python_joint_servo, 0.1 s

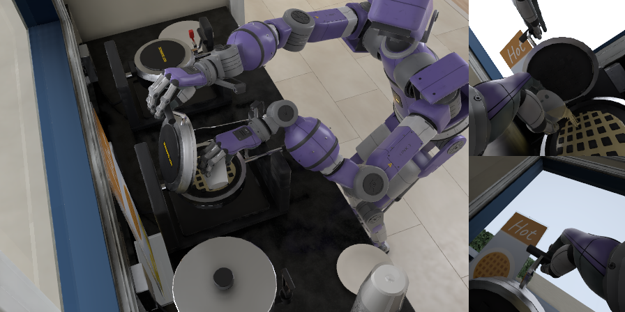R joints 137 -7 -95 27 -140 14 -117, 808 105 408, 80 33 -50, 46 19 87, 0, tips 15 39 124, 21 51 125, 4 52 124, -12 48 122. L joints 95 24 -42 95 2 -79 49, 717 161 226, 62 12 -77, -75 -19 -63, 55, tips 15 -10 124, 21 -81 125, 4 -80 126, -13 -78 121. Torso joints 399. Camera 856 861 1158, -17 -60 -78, -94 34 -5
right.servo_j([2.396, -0.119, -1.654, 0.468, -2.445, 0.241, -2.049])
right.gripper.move(0.000)
right.move_thumb(0.015, 0.039, 0.124)
right.move_index(0.021, 0.051, 0.125)
right.move_middle(0.004, 0.052, 0.124)
right.move_ring(-0.012, 0.048, 0.122)
left.servo_j([1.653, 0.427, -0.726, 1.651, 0.042, -1.381, 0.857])
left.gripper.move(0.055)
left.move_thumb(0.015, -0.010, 0.124)
left.move_index(0.021, -0.081, 0.125)
left.move_middle(0.004, -0.080, 0.126)
left.move_ring(-0.013, -0.078, 0.121)
torso.move(0.399)

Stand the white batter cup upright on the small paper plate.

right.servo_j([2.402, -0.100, -1.650, 0.503, -2.454, 0.257, -2.040])
right.move_thumb(0.014, 0.051, 0.120)
right.move_index(0.020, 0.045, 0.123)
left.servo_j([1.653, 0.428, -0.726, 1.655, 0.042, -1.384, 0.857])
left.gripper.move(0.041)
left.move_thumb(0.015, -0.023, 0.123)
left.move_index(0.021, -0.075, 0.125)
left.move_middle(0.004, -0.076, 0.125)
left.move_ring(-0.012, -0.076, 0.122)
